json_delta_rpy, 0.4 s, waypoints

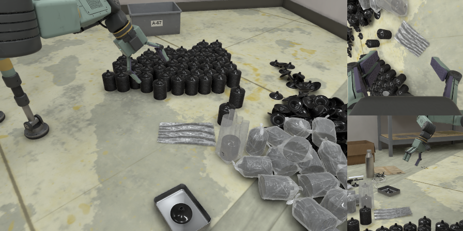R 605 303 329, 42 26 -87, -48 -75 -46, 106. Camera 961 -375 730, -29 73 -62, 93 38 0

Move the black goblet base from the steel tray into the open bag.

{"arm": {"position": {"x": 49.3, "y": -71.9, "z": -56.5}, "rotation": {"roll": -5.9, "pitch": -9.6, "yaw": 8.1}, "grip": 0.40}}
